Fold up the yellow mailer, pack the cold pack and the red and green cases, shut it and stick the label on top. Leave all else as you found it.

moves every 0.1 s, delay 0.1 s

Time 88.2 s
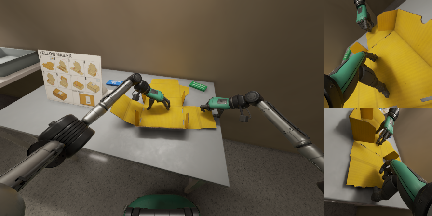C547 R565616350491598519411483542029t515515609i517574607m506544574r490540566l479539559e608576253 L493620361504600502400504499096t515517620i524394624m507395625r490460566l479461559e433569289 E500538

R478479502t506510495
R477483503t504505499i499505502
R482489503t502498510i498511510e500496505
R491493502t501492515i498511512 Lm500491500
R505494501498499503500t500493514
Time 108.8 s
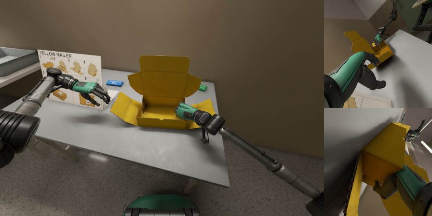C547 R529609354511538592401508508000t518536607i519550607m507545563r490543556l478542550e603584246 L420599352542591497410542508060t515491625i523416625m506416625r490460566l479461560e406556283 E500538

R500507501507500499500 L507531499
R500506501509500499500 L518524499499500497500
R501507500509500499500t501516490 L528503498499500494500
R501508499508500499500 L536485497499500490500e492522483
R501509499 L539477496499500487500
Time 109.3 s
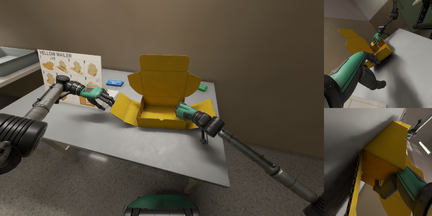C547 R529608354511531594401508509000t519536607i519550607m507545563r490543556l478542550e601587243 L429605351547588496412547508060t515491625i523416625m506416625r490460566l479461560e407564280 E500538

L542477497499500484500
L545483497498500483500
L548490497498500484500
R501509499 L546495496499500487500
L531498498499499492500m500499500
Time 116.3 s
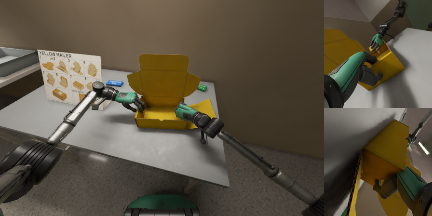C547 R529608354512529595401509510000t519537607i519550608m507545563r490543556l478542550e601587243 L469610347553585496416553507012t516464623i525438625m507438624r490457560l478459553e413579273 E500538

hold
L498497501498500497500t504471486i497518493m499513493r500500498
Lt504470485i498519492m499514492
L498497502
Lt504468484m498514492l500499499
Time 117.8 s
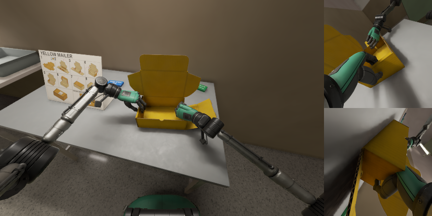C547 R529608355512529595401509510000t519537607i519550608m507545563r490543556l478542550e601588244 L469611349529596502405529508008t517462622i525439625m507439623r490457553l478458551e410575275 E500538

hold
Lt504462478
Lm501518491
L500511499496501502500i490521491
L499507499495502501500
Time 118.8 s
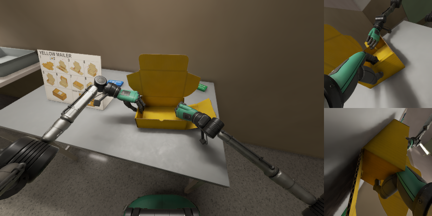C547 R528608354512529595401509510000t519537607i519550608m507545563r490543556l478542550e601587243 L469610347536593498407536508005t519463623i529443625m510443624r490456556l478458551e410576274 E500538

L496498501497500484500
L496497501497501482500
L496497502497501482500
L497496502498500485500i495521491
hold
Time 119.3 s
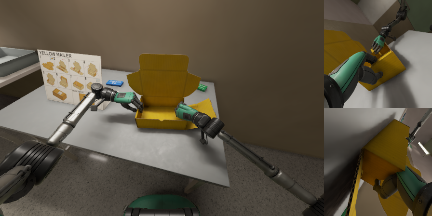C547 R528608354511529595401508509000t519537607i519550608m507545563r490543556l478542550e601587243 L468610347555583496417556506007t517462623i527438625m509442624r490456556l478458551e413579273 E500538

hold
hold
L499498501500502500500t502461477i490521492m496514491
L500502501501502505500
L502504501501502509500
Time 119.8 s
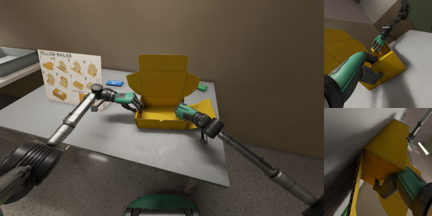C547 R529608354512529595401509510000t519537607i519550608m507545563r490543556l478542550e601587243 L468611347550587496414550506006t517461622i526440625m508442624r490456556l478458551e412578273 E500538

L503508501501501510500t504463479i494522491
L503510501500501511500
L503512501499501512500t503465480m497517490
L504513502499500512500t505465479i500522490m497517490
L504514502498500511500
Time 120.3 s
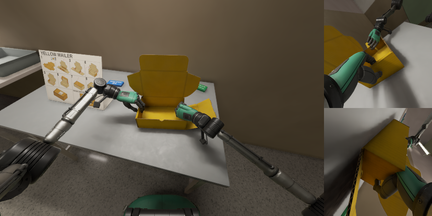C547 R529608355512529595401509510000t519537607i519550608m507545563r490543556l478542550e601587244 L468611348533595499406532508004t516459622i521441625m507441624r490457553l478458551e411576275 E500538

L503515502498501508500
L502515501i491519491
hold
hold
Li500522490
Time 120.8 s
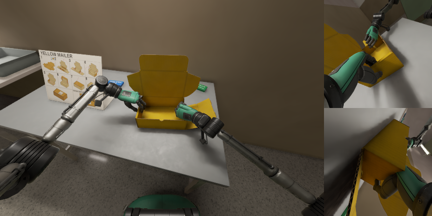C547 R529608355512529595401509510000t519537607i519550608m507545563r490543556l478542550e601587244 L468611348528596500404528508004t516460622i518441624m502442624r491457553l478458551e410576275 E500538

L501502503500500500500
hold
L501502504
hold
hold
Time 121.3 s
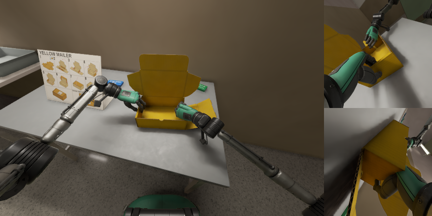C547 R529608354512529595401509510000t519537607i519550608m507545563r490543556l478542550e601587243 L468611347528596501404528509004t515460622i519441625m502441624r490457554l478458551e410576274 E500538

L501501502500500500500
hold
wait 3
L500501501500500500500
hold
hold
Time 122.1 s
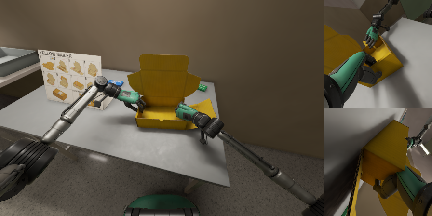C547 R529608354512529595401509510000t519537607i519550608m507545563r490543556l478542550e601587243 L468611347529596502405529509003t515460622i519441625m502441624r490457554l478458551e410576273 E500538

hold
Rt501518488i503485488 Lt505475488i501515494m503511494
Rt500505498i501496498 Lt501494498i501504499m501503499r500500501
Rt500499500i500501500 Lt500501500i499499500m499500500r501500500
Rt500498500 L501501501t500501500i498499500m498499500r500500499
Rt500498500i499502501 Lt500501500i499498500m499498500r500500499
Rt500497500i499502501 Lt500501500i499498500m500498500r499500500
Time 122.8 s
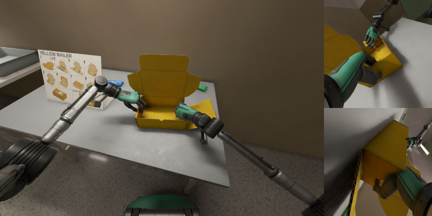C547 R529608354512529595401509509000t519535607i519552608m507545563r490543556l478542550e601587243 L468611347529596502405528509009t514463623i519439625m501439624r491457554l478458551e410576273 E500538

Rt500494500i499510500m500499503r500499502l500499501 Lt500502499i500497499m500497499
Rt499489500i499513499m500499505r500497503l501498505 Li500498500
Rt499489500r500499505l500499504 Li500501500m500501500
Rt498492500m500500506r500499503l501498504 Li500503500m500503500
Rt498496498m499500506r500501505l500499504
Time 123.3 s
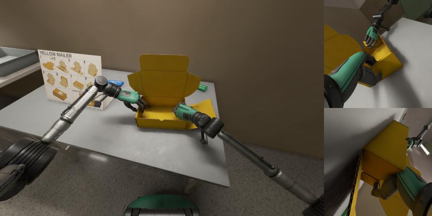C547 R529608354512530595401509509017t518523607i518565608m507544568r490541560l478540555e601587243 L468611347529596502405528509012t514465622i519438625m501438624r490457554l478458551e410576273 E500538

Rt498499498m499500506r500499505l501499504
Rt499501498r500499505
Rt500503498
Rl500500501
Rt500503499 Lt500499500m501502500
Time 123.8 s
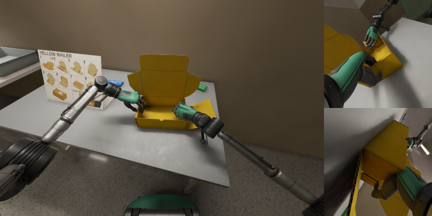C547 R529608354512529595401509510016t516524604i518565608m506543574r490540566l479539559e601587243 L468611347529596502405528509011t514465622i519439625m501439624r490457554l478458551e410576273 E500538

Rt500503500
Rt500503500 Li500502500
hold
Rt501502500
Rt501501501
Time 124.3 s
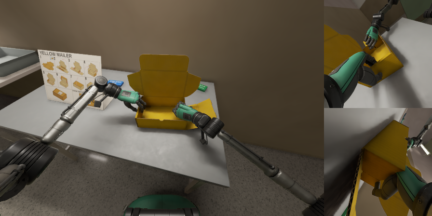C547 R529608354512530595401509510012t516527604i518565608m506543574r490540566l478539559e601587243 L468611347529596502405528509009t515464622i519439625m502440624r490457554l478458551e410576273 E500538

R501509500t500492502i499506500 Lt500508501i502496500m500496500r500502502l500501502
R501508500t498486505i498512500 Lt500515502i502487500m502487500r500502506
R501505500t498480511i497516506 L501503500499500501500t500518502i503481500m502481500r500502508l501502505
R501502500t497475515i498517514 L502508498498499504500i503487500m503487501r500501508l501501503
R501497494t497472512i499517516 L503511497498498507500m503494501
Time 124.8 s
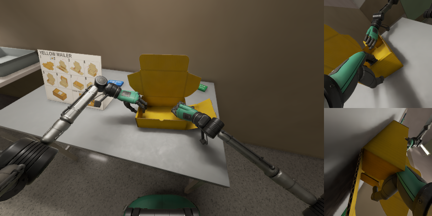C547 R529608354512529595401509509040t515508616i515582615m506544574r490540566l478539559e601587243 L468611347527596502404527508042t514480624i522423625m504423625r490460560l478460555e410576273 E500538

R500491480t500475505i500516511 L504510495497498509500i501500500r500500505l501501503
R500486469502500501500t500483499i500512504 L506503494496499511500t501504500i501498500m501498500r500500506
R501483469495500503500t502495499i500512499 L507488493496499515500t501508500i500493500m500493500r500500507
R504483475488499504500t501502501 L510474495498499516500m500493500r499499507l500500502
R506484482484499505500t501505502 L519468497500499514500i500495500r499499503
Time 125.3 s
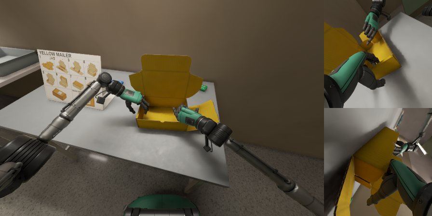C547 R529601341510535593401506508075t515484621i515604624m506544574r490540566l478539559e607584235 L470606345508600500400508505056t515488624i523417625m506417625r490460568l479461559e408572275 E500538

R508485486482499505500 L530478495500499510500r500500499
R509486487481499506500 L541491494500498505500r500500498
R509487488481499505500 L543504494500498502500r500500498
R509487488481500505500 L535520495r500500498
R509486488481500505500 L522534497500499500500r500500499
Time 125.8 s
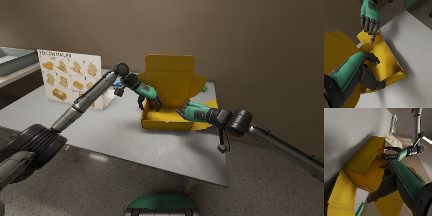C547 R533595334505563578400499507072t515487623i515606624m506544574r490540566l478539559e617569241 L487602343498600501400498502067t515497624i524416625m506416625r490460567l479461559e417571281 E500538

R509487489481499506500 L511552498t500493501
R510488491481499506500 L505554500t501492501
R510487490481499505500 L500527501t500497500
R509486488481499505500 L500510499
R509488489481500505500 Lt499496500
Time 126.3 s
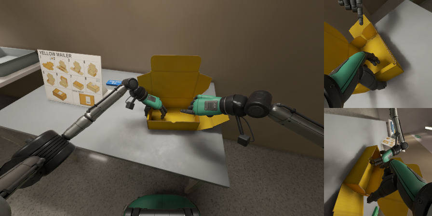C547 R538588327497584554401492507072t515487623i515606624m506544574r490540566l478539559e621559243 L490617343498600501400498502062t514493624i524416625m506416625r490460566l479461559e420576279 E500538

R510489491480500506500
R510488492480500506500 Lt501495501
R510488492481499506500
R512490493481499505500 Lt501494501
R515494497482499505500
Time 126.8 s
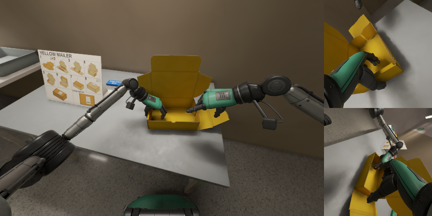C547 R542583321487596523402485510072t515487623i515606624m506544574r490540566l478539559e621557245 L490617343497600501400497502062t515493624i524416625m506416625r490460566l479461559e420576279 E500538

R521498502485499505500 Lt501494500
R526503508489498505500 Lt501494500
R532508513494498505500
R537513518498497506500 Lt500494500
R542517523500497505500 Lt500493500
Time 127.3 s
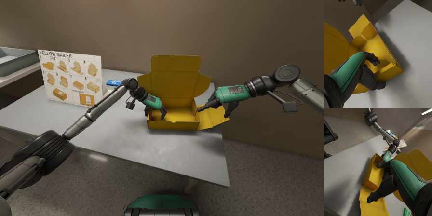C547 R556584324477597507403477510072t515487623i515606624m506544574r490540566l478539559e620559246 L490617343497600501400497502061t515492624i524416625m506416625r490460566l479461559e420576279 E500538

R544519526501497505500
R545520527501497505500
R545520527501497505500
R545520528500497504500 Lt501493501
R538517524500498504500
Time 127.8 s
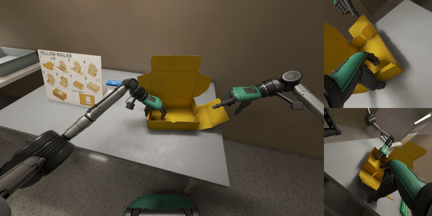C547 R578594337467594507406467504072t515487623i515606624m506544574r490540566l478539559e615564254 L490617343497600501400497502061t515492624i524416625m506416625r490460566l479461559e420576279 E500538

R522510514 Lt501492501
hold
R501501501
R500501501500500499500
Ri501500500 Lt501493500
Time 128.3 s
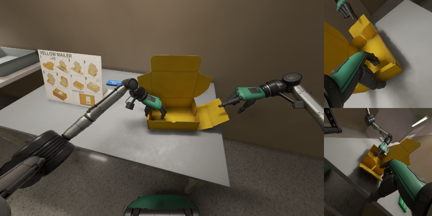C547 R584596340466594506406465503072t515487623i515606624m506544574r490540566l478539559e612565259 L490617343498600501400498502060t515491625i524416625m506416625r490460566l479461559e420576279 E500538

Ri502500500m500500508
Ri505500500m499506527
Ri507501500m499532546
Ri507501500m500554541
Rm499551523
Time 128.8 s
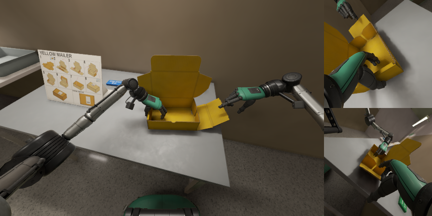C547 R584596340466594507406466503085t515487623i522606624m504569619r490540566l478539559e612564258 L490617343497600501400497502060t515491625i524416625m506416625r490460566l479461559e420576279 E500538

Rm503536506
Rm502517500 Lt501492499
hold
R503502501t500504501i500491501m500492500 L504510499
R509504501499499502500t500510501i500485501m500487500 L512512497
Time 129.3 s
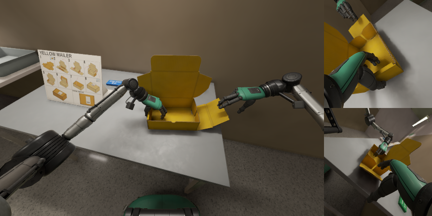C547 R584596340466594507406466503096t515488623i524604624m507605625r490540566l478539559e612564258 L490617343497600501400497502061t515492624i524416625m506416625r490460566l479461559e420576279 E500538

R514505501498499503500t500512501i500484501m500487500 L521515496
R516506501498500503500t500514500i500487500m500488500 L525515496498500499500t501493501
R516506501498500503500t500512500i500494500m500495500 L526518495
R516507502498500503500t500506500i500496500m500495500 L526521494t501492501
R516507502498500503500t500504500i500498500m500499500 L523522494499500499500t501491501
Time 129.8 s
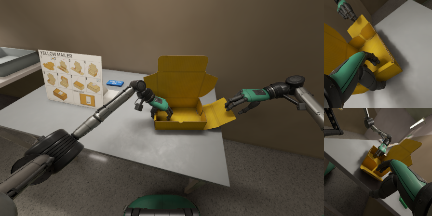C547 R591599340461592504408461503066t515506624i524586625m506588625r490540566l478539559e611564263 L501618342498600500400498501062t515492624i524416625m506416625r490460566l479461559e427577281 E500538

R517507503498500503500t500513500i499492500m500493500r500500498l500500499 L516523495
R515507502t500503500i500499500m500497500r499500500l501500500
R509505503499500501500r500500501 Lt502489501
R499501503r500500501l500500501 L502502503
Lt502488501
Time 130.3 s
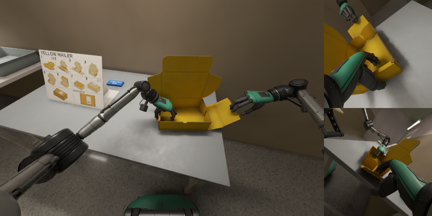C547 R595600339458591502409458504059t515510624i524584625m506584625r490540566l479539559e609563265 L503618341499600499400499502059t515490624i524416625m506416625r490460566l479461559e429577282 E500538

hold
hold
Lt500497500
L499502499t500498500
R500500501 L499501499i500505500m500504500
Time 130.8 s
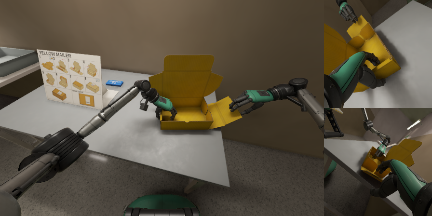C547 R595600339458591502409458504059t515510624i524584625m506584625r490540566l478539560e609563264 L503618341499600499400499501054t515484625i524416625m506416625r490460566l479461559e428577281 E500538

R500496500 L497499499t500501499m500505500
R500493500 L496497499t500502499i500505500m500505500
R500491499 L495496499501499500500i500505501m500505500
R500490500 L495495500i500505500m500505500
R500491500 L495495500501500499500i500505500m500505500
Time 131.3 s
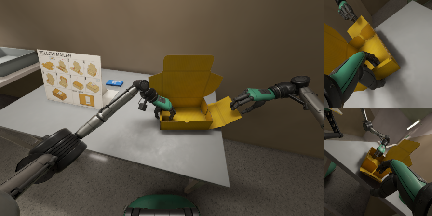C547 R594596339458591502409458504059t515510624i524584625m506584625r490540566l478539560e610562264 L502617341498600500400498501048t515486624i524423626m506423625r490460566l478461559e426577280 E500538

R500492500 L495495500i500506500m500505500
L496495499i500505500m500505500
L496495499i500505500m500505500
L496495499i500506500m500505500
L496495500i500505500m500505500
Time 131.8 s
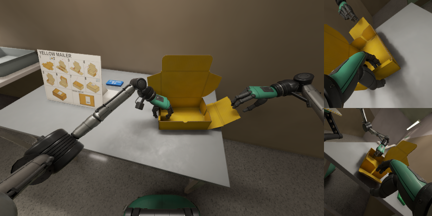C547 R594594339458591502409458504059t515510624i524584625m506584625r490540566l478539560e610562264 L500614341499600500400499501041t515486624i524431625m506430625r490460566l478461559e424577280 E500538

L496495499500499499500i500505500m500505500
L496495499i500506500m500505500
L495496499i500505500m500505500
L496496500i500506500m500505500
L497496500i500506500m500505500
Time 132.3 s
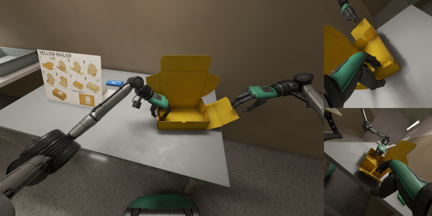C547 R594594339458591502409458504059t515510624i524584625m506584625r490540566l478539560e610562263 L498612340500600500400500500033t515486624i524439626m506438625r490460567l478461559e422576280 E500538

L496497499i500506500m500505500
L492499499i500506500m500505500
R498500500 L485500500i500506500m500505500
R494501503500499500500 L478501501i500505500m500505500
R490502505 L473501501m500505499
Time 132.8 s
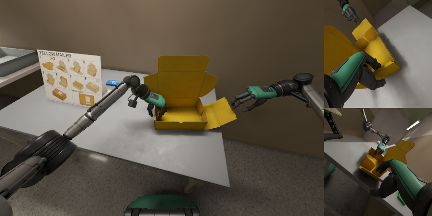C547 R593595340458591502409458504059t515510624i524584625m506584625r490540566l478539560e609562264 L492611340500600500400500500025t515486624i524448626m506446626r490460566l478461559e419576278 E500538

R488503506500498500500 L471500501t500491500i499504499m500502499r500500499
R487503506 L471500501t500483498i498506497m500504497r500500497l500500498
R488503506500498500500 L472500501500500500500t501476496i498509496m500508496l501500497
R488503506 L471500501t501477495i498509496m499510496r500500497
R488503506501499500500 L472500501i498508496r500500497l501499497
